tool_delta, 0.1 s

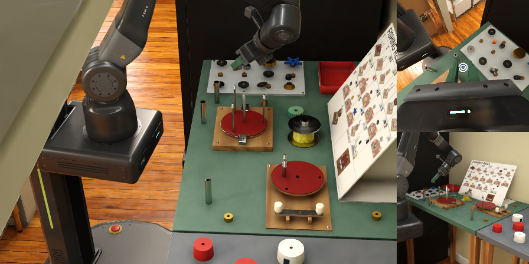R 75 904 1593, -50 73 46, 67 0 74, 21. Base. Camera 1041, -2 58 81, 100 4 0

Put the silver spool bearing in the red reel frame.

R483465467488500514479 B500500500
